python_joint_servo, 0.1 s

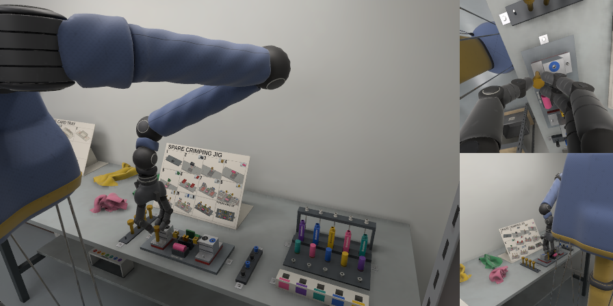R joints 84 32 -128 134 -62 -31 -154, 405 -156 906, 0 0 -100, 94 -35 0, 13, tips 0 -17 176, 15 18 177, -15 18 178. Torso joints 916. Base. Camera -276 -783 1543, 83 40 -38, 42 -91 -3
arm.servo_j([1.467, 0.566, -2.232, 2.336, -1.079, -0.545, -2.691])
arm.gripper.move(0.013)
arm.move_thumb(0.000, -0.017, 0.176)
arm.move_index(0.015, 0.018, 0.177)
arm.move_middle(-0.015, 0.018, 0.178)
torso.move(0.916)
base.move(0.000, 0.000, 0.000)

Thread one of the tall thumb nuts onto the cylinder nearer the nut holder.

arm.servo_j([1.460, 0.566, -2.233, 2.330, -1.075, -0.549, -2.699])
arm.gripper.move(0.000)
arm.move_thumb(0.000, -0.005, 0.171)
arm.move_index(0.015, 0.008, 0.174)
arm.move_middle(-0.015, 0.007, 0.174)
